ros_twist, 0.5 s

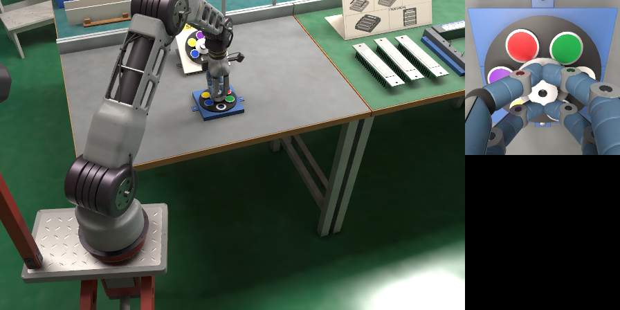R 860 -295 56, 0 0 -100, -96 -27 0, 0, tips 19 -5 147, 18 6 146, -18 6 146, -18 -5 146. Base. Camera -435 -231 1084, 69 -6 -72, -8 -100 1

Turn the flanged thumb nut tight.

twist: {linear: {x: 0.000, y: 0.000, z: 0.001}, angular: {x: 0.00, y: 0.00, z: -0.91}}
gripper: {position: 0.021}
thumb: {thumb_x: 0.000, thumb_y: -0.045, thumb_z: 0.007}
index: {index_x: 0.000, index_y: 0.055, index_z: 0.010}
middle: {middle_x: 0.000, middle_y: 0.053, middle_z: 0.011}
ring: {ring_x: 0.000, ring_y: -0.054, ring_z: 0.011}
cmd_vel: {linear: {x: 0.000, y: 0.000}, angular: {z: 0.000}}
